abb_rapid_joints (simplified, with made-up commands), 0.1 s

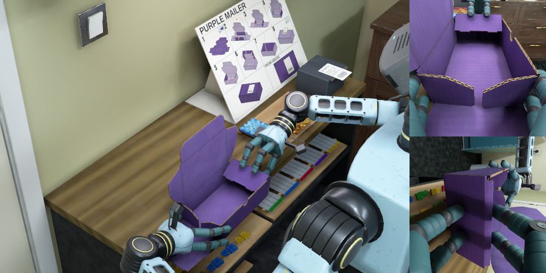R joints 38 44 -51 91 120 -63 -78, 462 -54 854, -8 91 -39, -3 39 92, 29, tips 19 -23 130, 19 22 131, -19 22 130, -19 -23 130. L joints 6 35 -9 94 107 -77 8, 444 146 828, 9 -95 -29, -100 -9 1, 112, tips 18 69 129, 19 -69 129, -19 -69 130, -19 69 130. Torso joints 632. Base. Camera -275 907 1879, 54 -58 -61, -73 -69 1
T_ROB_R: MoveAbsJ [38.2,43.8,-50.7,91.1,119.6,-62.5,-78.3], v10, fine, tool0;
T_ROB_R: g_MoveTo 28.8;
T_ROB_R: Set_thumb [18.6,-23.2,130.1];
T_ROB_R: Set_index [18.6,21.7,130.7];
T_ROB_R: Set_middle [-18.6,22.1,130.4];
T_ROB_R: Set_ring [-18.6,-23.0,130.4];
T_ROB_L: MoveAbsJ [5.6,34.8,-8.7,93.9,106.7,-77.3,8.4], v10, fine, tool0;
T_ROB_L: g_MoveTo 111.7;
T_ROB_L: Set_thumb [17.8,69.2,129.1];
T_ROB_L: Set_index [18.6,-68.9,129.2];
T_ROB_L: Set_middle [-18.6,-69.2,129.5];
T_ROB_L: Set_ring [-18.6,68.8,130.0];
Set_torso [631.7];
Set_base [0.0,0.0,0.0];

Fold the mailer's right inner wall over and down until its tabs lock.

T_ROB_R: MoveAbsJ [40.8,44.7,-54.0,92.3,117.6,-61.1,-75.7], v150, fine, tool0;
T_ROB_R: g_MoveTo 12.0;
T_ROB_R: Set_thumb [18.6,-19.6,129.5];
T_ROB_R: Set_index [18.6,16.9,129.5];
T_ROB_R: Set_middle [-18.6,16.8,128.6];
T_ROB_R: Set_ring [-18.6,-16.9,128.7];
T_ROB_L: MoveAbsJ [5.7,34.8,-8.8,94.0,106.6,-77.3,8.6], v10, fine, tool0;
T_ROB_L: g_MoveTo 106.6;
T_ROB_L: Set_thumb [18.8,66.2,131.1];
T_ROB_L: Set_index [18.6,-64.2,131.4];
T_ROB_L: Set_middle [-18.6,-69.6,128.8];
T_ROB_L: Set_ring [-18.6,68.5,130.1];
